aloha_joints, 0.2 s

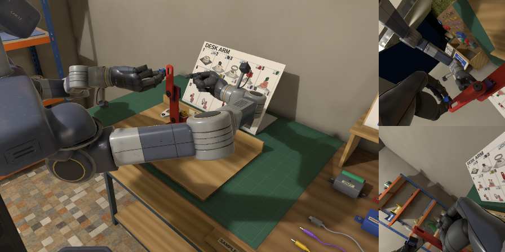R joints 45 102 -110 58 -156 -81 -11, 531 -132 280, -60 80 3, 80 60 2, 0, tips 21 45 81, 18 48 125, 6 43 74, -10 40 66, -22 39 60. L joints 18 71 -67 127 12 -57 -37, 435 -91 305, 97 -22 12, 22 97 2, 7, tips 16 -35 124, 23 -57 126, 6 -58 125, -10 -43 56, -22 -41 51. Torso joints 459. Base. Camera -115 -720 657, 63 56 -55, 68 -73 3
[0.311, 1.241, -1.170, 2.224, 0.211, -1.003, -0.653, 0.08, 0.016, -0.035, 0.124, 0.023, -0.057, 0.126, 0.006, -0.058, 0.125, -0.010, -0.043, 0.056, -0.022, -0.041, 0.051, 0.784, 1.772, -1.926, 1.017, -2.717, -1.415, -0.195, 0.00, 0.021, 0.045, 0.081, 0.018, 0.048, 0.125, 0.006, 0.043, 0.074, -0.010, 0.040, 0.066, -0.022, 0.039, 0.060, 0.459, 0.000, 0.000, 0.000]

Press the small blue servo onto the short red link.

[0.334, 1.244, -1.168, 2.216, 0.243, -0.965, -0.664, 0.00, 0.018, -0.047, 0.120, 0.022, -0.049, 0.123, 0.006, -0.053, 0.123, -0.010, -0.043, 0.056, -0.021, -0.041, 0.051, 0.797, 1.771, -1.909, 1.047, -2.733, -1.393, -0.192, 0.00, 0.021, 0.045, 0.081, 0.018, 0.048, 0.125, 0.006, 0.043, 0.074, -0.010, 0.040, 0.066, -0.022, 0.039, 0.060, 0.459, 0.000, 0.000, 0.000]
